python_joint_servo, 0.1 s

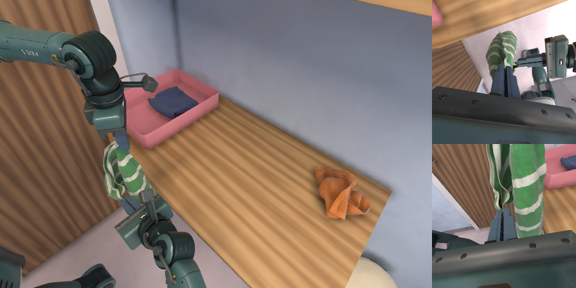R joints 71 51 -84 122 -60 27 -49, 365 15 955, -1 94 -34, 100 1 0, 2. L joints 125 22 -99 91 -58 94 37, 423 57 1093, 0 1 -100, -51 -86 -1, 3. Torso joints 330. Base. Camera 303 -340 1475, 50 47 -72, 70 -72 2
right.servo_j([1.232, 0.892, -1.467, 2.135, -1.048, 0.463, -0.854])
right.gripper.move(0.002)
left.servo_j([2.179, 0.380, -1.736, 1.589, -1.009, 1.644, 0.645])
left.gripper.move(0.003)
torso.move(0.330)
base.move(0.000, 0.000, 0.000)

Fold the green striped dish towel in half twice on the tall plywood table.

right.servo_j([1.250, 0.923, -1.461, 2.142, -1.042, 0.499, -0.846])
left.servo_j([2.197, 0.379, -1.760, 1.596, -0.993, 1.626, 0.814])
left.gripper.move(0.000)
